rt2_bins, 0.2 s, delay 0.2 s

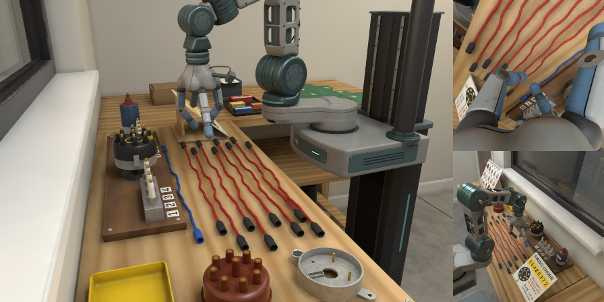R 482 4 984, -2 -5 -100, 99 -13 -1, 13, tips 0 -16 158, 124 0 138, 0 16 157, -124 0 138. Base. Camera 755 963 1283, -32 -88 -36, -94 34 -2

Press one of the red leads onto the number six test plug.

0 125 117 118 128 128 128 234 128 128 128 128 128 128 128 128 128 128 128 128 128 128 128
